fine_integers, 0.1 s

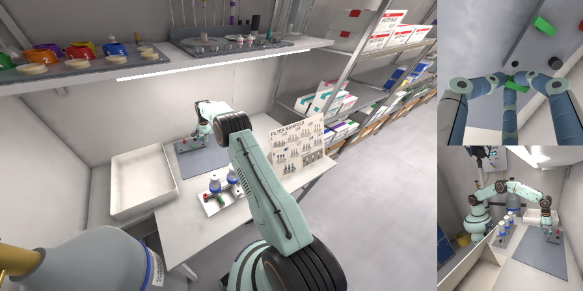R 717 -93 95, 17 -2 -99, 98 -11 17, 12, tips 0 -14 145, 13 7 146, -11 6 146. Base. Camera 41 170 724, 63 -35 -69, -48 -87 0
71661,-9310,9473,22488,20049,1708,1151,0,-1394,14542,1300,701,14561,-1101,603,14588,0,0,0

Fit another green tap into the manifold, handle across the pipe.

67730,-10295,13413,22487,20186,1660,0,0,-837,14290,451,305,14112,-251,155,14137,-2,2,0
